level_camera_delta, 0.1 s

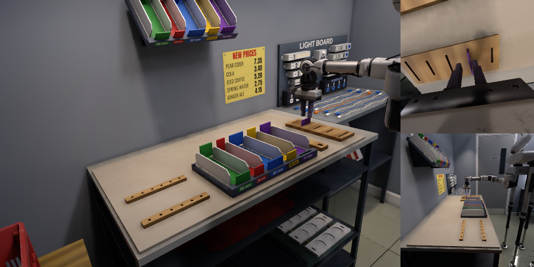R 467 404 1194, -1 100 0, -55 0 84, 24. Base. Camera 484, -3 36 93, 100 9 0

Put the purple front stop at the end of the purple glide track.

R504503511500500499500
